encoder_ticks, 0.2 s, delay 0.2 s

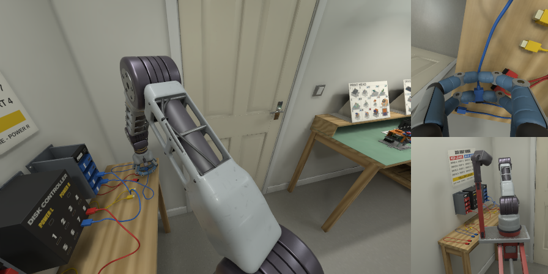R joints 0 48 89 -1 38 -81, 923 -5 849, 7 -1 -100, 14 99 0, 0, tips 19 -8 131, 18 5 130, -18 12 129, -18 -15 130. Torso joints 419. Base. Camera 277 132 1414, 65 -56 -51, -65 -76 0
2050,2599,3063,2036,2482,1125,0,19,-8,131,18,5,130,-18,12,129,-18,-15,130,419,0,0,2048

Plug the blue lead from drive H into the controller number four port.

2052,2590,3066,2037,2487,1117,0,19,10,117,18,-21,108,-18,-12,112,-18,11,112,419,0,0,2048
